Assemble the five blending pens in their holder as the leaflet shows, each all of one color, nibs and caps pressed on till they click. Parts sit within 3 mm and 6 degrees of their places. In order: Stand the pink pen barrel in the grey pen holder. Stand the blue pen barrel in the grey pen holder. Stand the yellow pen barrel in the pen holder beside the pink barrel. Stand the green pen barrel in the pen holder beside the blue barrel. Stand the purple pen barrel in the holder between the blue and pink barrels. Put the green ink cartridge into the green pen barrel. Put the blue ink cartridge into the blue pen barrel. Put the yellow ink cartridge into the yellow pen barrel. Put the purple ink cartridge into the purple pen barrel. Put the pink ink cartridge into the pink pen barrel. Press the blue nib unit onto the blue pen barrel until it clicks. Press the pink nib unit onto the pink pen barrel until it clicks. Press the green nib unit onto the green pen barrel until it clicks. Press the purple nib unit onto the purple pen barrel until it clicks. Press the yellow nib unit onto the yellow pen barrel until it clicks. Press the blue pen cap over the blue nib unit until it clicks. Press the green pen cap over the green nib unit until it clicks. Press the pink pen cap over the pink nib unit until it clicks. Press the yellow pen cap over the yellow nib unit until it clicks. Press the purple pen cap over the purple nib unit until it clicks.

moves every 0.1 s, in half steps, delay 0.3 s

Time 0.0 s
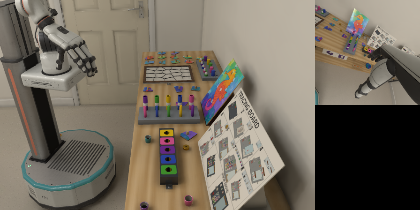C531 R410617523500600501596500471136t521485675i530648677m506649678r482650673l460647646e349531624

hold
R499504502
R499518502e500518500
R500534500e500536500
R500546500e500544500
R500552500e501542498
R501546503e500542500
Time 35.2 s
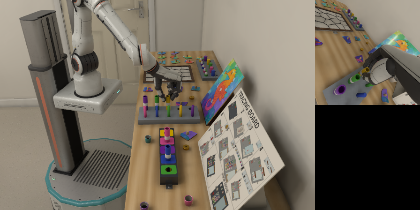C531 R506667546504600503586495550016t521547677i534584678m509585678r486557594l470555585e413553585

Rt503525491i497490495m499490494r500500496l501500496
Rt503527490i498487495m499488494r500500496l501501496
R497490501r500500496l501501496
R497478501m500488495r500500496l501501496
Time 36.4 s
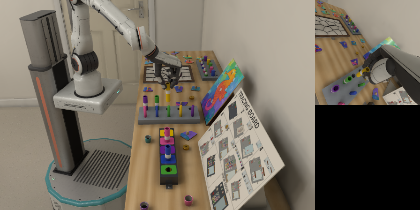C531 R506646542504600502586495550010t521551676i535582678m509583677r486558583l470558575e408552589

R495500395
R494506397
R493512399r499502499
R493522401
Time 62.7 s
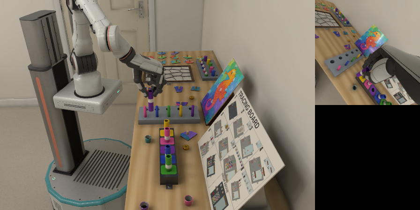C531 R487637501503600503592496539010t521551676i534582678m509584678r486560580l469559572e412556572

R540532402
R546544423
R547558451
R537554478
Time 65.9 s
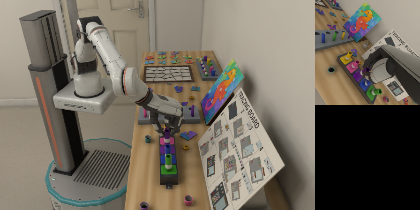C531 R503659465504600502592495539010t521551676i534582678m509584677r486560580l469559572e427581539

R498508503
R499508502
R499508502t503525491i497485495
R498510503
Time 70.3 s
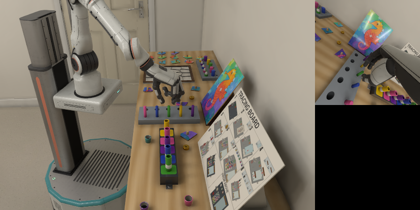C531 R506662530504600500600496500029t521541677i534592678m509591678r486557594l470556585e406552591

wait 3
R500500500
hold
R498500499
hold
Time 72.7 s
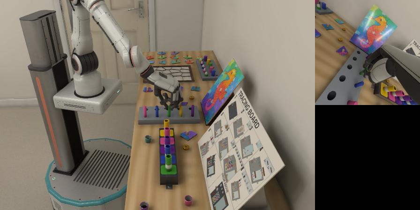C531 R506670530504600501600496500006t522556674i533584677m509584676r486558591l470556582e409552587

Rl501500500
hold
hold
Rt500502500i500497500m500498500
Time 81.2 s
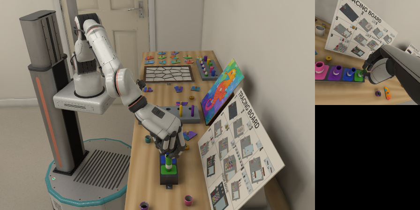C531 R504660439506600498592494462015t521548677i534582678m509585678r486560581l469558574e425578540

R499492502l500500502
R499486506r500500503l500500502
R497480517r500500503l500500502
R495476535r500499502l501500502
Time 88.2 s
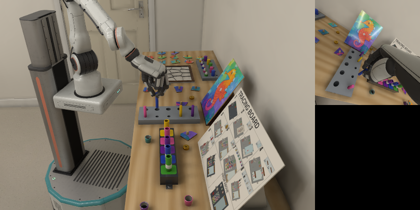C531 R493648526505600500599495487001t521555676i534578678m509575677r486558583l469558575e396551601

R513476400
R513484400
R512492397
R512498397
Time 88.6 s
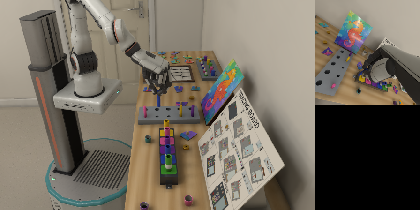C531 R496638506504600501599496487001t521555676i534579678m509576677r486560580l469559573e403552591

R513500400497500498500
R513502400
R512506401
R512508401497502498500
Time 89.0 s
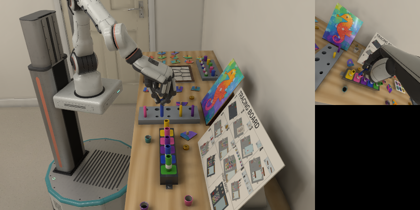C531 R498636484504600501599496488001t521555676i534579678m509576677r486560580l469559572e412556574

R511512410
R512518425
R507520450
R504516474
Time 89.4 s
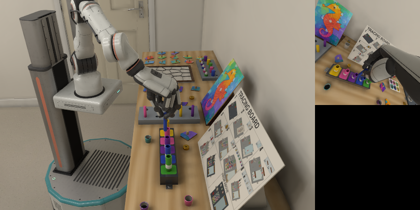C531 R501638462505600500599495487001t521555676i534579678m509576677r486560580l469559572e419565556

R501508491
R499504497t500507498m500498500r500502499
Rt500506498i498494498m500499500
hold
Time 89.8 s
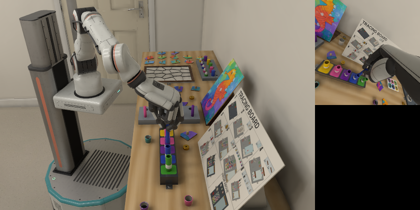C531 R503642452505600500599495487001t521555676i534579678m509576677r486560580l469559572e423573545

hold
hold
hold
R500496504
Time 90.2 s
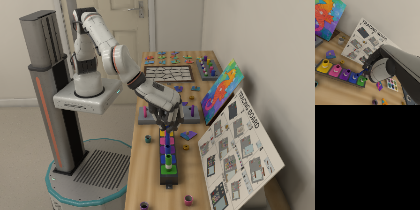C531 R503643452505600499599495487001t521555676i534579678m509576678r486561579l469559572e423573545

R499496506
hold
hold
hold
R499500502
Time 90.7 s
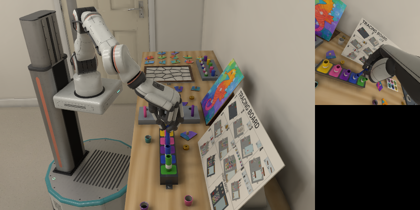C531 R503643452505600499599495487001t521555676i533579678m509576678r486561579l469559572e423573545

R500504500
R502508501503500499500
R502510501
R499510502
R498508503
R498508503
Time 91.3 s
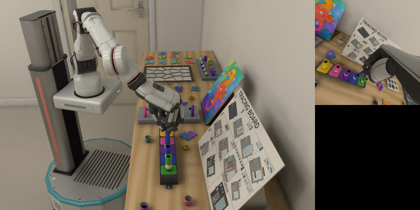C531 R503644452506600500599495487001t521555676i533579678m509576678r486561579l469559572e423574545

R499506502
hold
hold
hold
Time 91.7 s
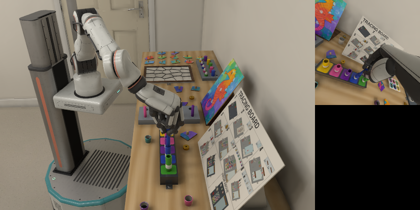C531 R503646452506600501599494487001t521555676i533579678m509576678r486561579l469559572e423574544

R498520503
R498542503
R499556502
R499550502
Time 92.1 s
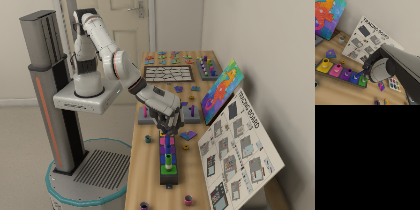C531 R503647452506600501599494487001t521555676i533579678m509576678r486561579l469559572e424574544

R499536502
R498516503
hold
hold
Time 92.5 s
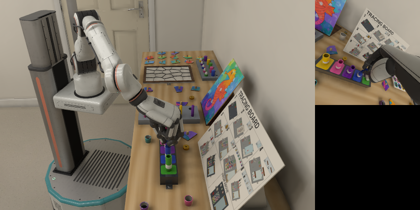C531 R503659452506600501599495487001t521555676i533579678m509576678r486562579l469559572e424576543

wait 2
R499498502t501505499i499496499m500499500
Rt500502500i500498500
Rt500499500i500501500m500501500
Rt500499500
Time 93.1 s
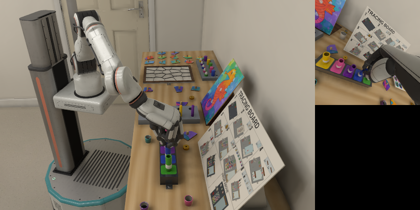C531 R503660452506600501599494487001t521555676i533579678m509576678r486562579l469559572e424576543

Rt500498500i500502500m500503500
Rt500497500i500502500m500503500
Rt500494500i499506500m500509500r500499502l500499502
Ri499507499m500511500
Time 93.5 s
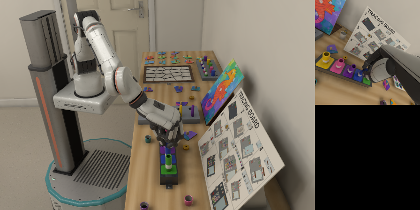C531 R503660452506600501599494487004t521553676i534580678m509577678r486562579l469559572e424576542

Rt500496500i499506499m500511500r500497508l501497507
Ri500501500m500503500r500498505l501499504
Rm500499500r500498509l502497505
R500492504r500499507l501498504
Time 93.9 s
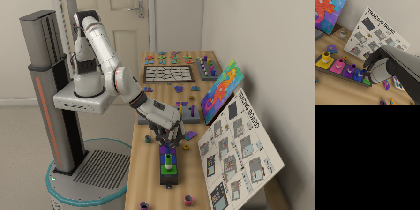C531 R503660452506600501599494487016t521548676i533586678m509585678r486560581l469558574e424576542

R500488504r500499506l501498504
R501482513
R504478528l500501502
R511478559r500500501
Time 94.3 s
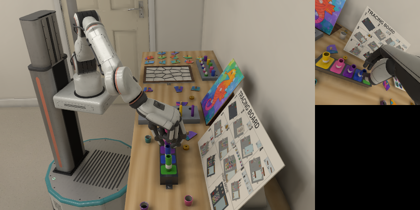C531 R503660452506600501599494487019t521547676i533587678m508588678r486557591l470555581e424576543

R518482584
R520488600l501500501
R521492605
R521494605
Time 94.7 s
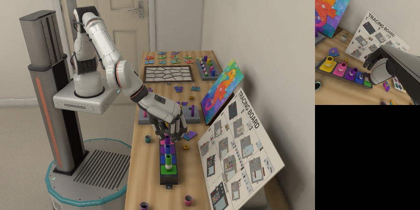C531 R505656458506600501599494487019t521547676i533587678m508587678r486557593l470555584e423571548

R521496605
R520498607501498503500
R520498607
R523500604502500501500
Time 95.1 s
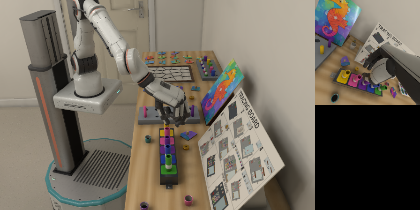C531 R509655480506600500599494487019t521547676i533587678m508587678r486557594l470555584e421561563

R523504604
R521508605
R521512603
R518518592
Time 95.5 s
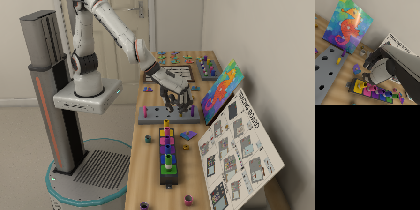C531 R514655503505600500599495487019t521547676i533587678m508587678r486557594l470555584e417556577

R514524572
R508524543
R503520521
R500514507
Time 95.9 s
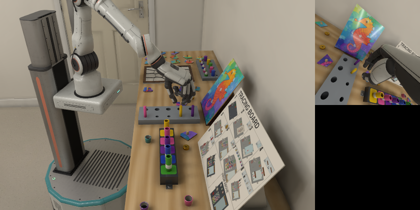C531 R519657522504600500599496487019t521547676i533587678m508587678r486557594l470555584e412553586

R499506502
hold
hold
hold
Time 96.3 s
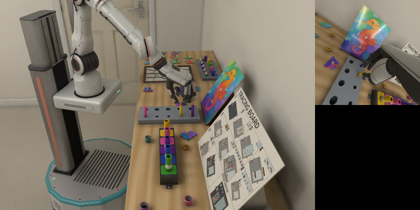C531 R520662530504600500599496487019t521547676i533587678m508587678r486557594l470555584e412553587

hold
hold
R498500499
R499500497
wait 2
R497498501
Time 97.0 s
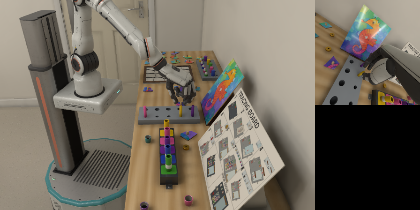C531 R520663530504600500599496487019t521547676i533587678m508587678r486557594l470555584e413553587

R497500501
R497510501
R497520501
R497524501
R497522501
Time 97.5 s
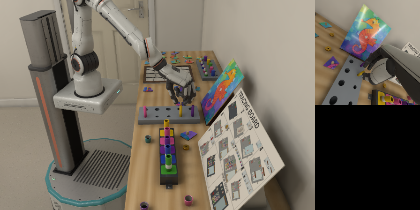C531 R520663530504600500599496487019t521547676i533587678m508587678r486557594l470555584e413553587

R498516499
R500508500
R500504500
hold
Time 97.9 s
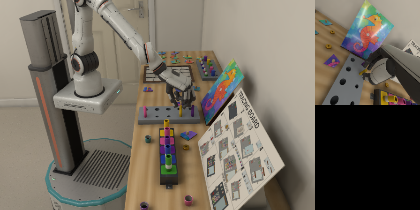C531 R520668530504600500599496487019t521547676i533587678m508587678r486557594l470555584e414554586

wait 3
Rt500504500i500495500m500496500
R496498502
Rt500504500i500495500m500496500
Rt500504500i500495500m500496500
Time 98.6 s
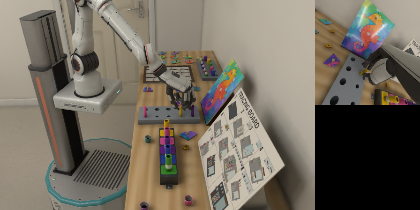C531 R520669530504600500599496487019t521547676i533587678m508587678r486557594l470555584e415554585

Rt500504500i500495500m500496500
Rt500504500i500494500m500496500
Rt500501500i500494500m500496500
Rt500502499i500498499m500500499
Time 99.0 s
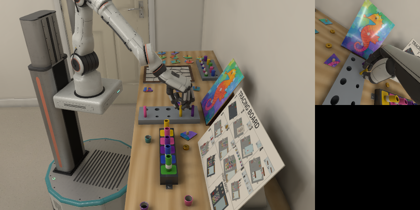C531 R520669530504600500599496487009t521551676i533581678m508583678r486557594l470555584e415554585

Rt501507498i499498499m500498499r500500498l500501498
Rt502512496i499498498m500497498r500500496l501500496
R500492500i499496498m500495498r500500496l501501496
R500480500t501510497i499494498m500494498r500500496l501501496
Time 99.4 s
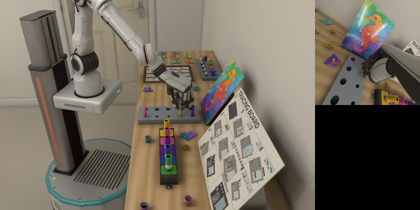C531 R520669530504600500599496487004t521552677i534576679m508579678r486557594l470555584e415554585

R497458501r500500496l501501496
R496434500r500500496
R494414494r500501496l500501497
R492404486r499501496l500501497
